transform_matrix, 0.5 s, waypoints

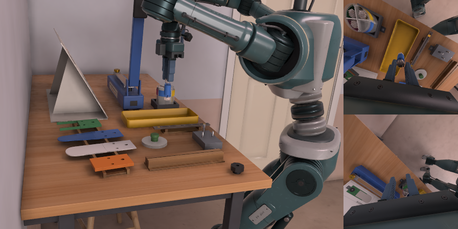R 532 -211 240, 0 -1 -100, -97 -24 0, 28. L 401 119 164, -1 1 -100, -84 54 1, 22. Base. Camera -140 1199 438, 41 -85 -32, -89 -45 6
right matrix: 0.240 -0.971 -0.001 0.532 -0.971 -0.240 -0.010 -0.211 0.009 0.004 -1.000 0.240; gripper: 0.028
left matrix: -0.543 -0.840 -0.010 0.401 -0.840 0.543 0.007 0.119 0.000 0.012 -1.000 0.164; gripper: 0.022
base: 0.000 0.000 0.000

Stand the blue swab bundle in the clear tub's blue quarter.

right matrix: 0.240 -0.971 -0.002 0.532 -0.971 -0.240 -0.009 -0.210 0.009 0.004 -1.000 0.240
left matrix: -0.429 -0.903 0.001 0.476 -0.903 0.429 0.005 -0.011 -0.005 0.001 -1.000 0.176; gripper: 0.020
